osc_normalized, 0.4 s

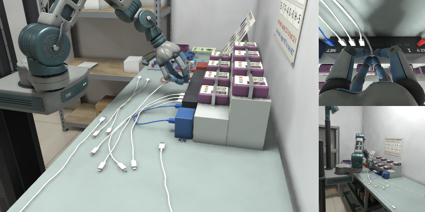R 544 222 898, 59 3 -81, 54 73 42, 10, tips 0 -20 156, 21 0 157, 0 9 159, -8 0 158. Base. Camera 743 -795 1276, -26 86 -44, 96 28 -1

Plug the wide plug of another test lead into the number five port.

[-0.053, -0.001, 0.011, 0.000, 0.000, 0.000, 1.00, 0.000, 0.000, 0.000, 0.000, 0.000, 0.000, 0.000, 0.000, 0.000, 0.000, 0.000, 0.000, 0.000, 0.000, 0.000]
